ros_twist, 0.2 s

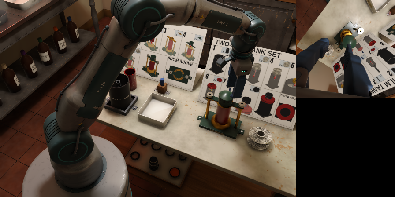R 523 -344 250, 4 5 -100, 84 53 6, 46. Base. Camera -276 -473 945, 61 37 -70, 49 -87 -5

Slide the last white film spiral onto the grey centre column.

twist: {linear: {x: 0.027, y: -0.234, z: -0.040}, angular: {x: -0.01, y: -0.01, z: -0.22}}
gripper: {position: 0.046}
cmd_vel: {linear: {x: 0.000, y: 0.000}, angular: {z: 0.00}}
